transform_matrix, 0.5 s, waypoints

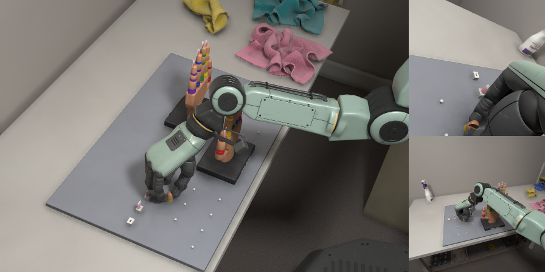R 628 135 31, 0 0 -100, 81 59 0, 2, tips 19 40 148, 22 69 150, 8 53 89, -13 48 79. Base. Camera 524 1120 1154, 3 -73 -69, -98 -14 10
matrix: -0.585 0.811 -0.001 0.628 0.811 0.585 0.003 0.135 0.003 0.001 -1.000 0.031; gripper: 0.002; thumb: 0.019 0.040 0.148; index: 0.022 0.069 0.150; middle: 0.008 0.053 0.089; ring: -0.013 0.048 0.079
base: 0.000 0.000 0.000

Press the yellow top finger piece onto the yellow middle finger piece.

matrix: -0.571 0.821 -0.001 0.628 0.821 0.571 0.003 0.135 0.003 0.001 -1.000 0.041; gripper: 0.000; thumb: 0.021 0.055 0.143; index: 0.024 0.055 0.145; middle: 0.008 0.052 0.081; ring: -0.013 0.049 0.072
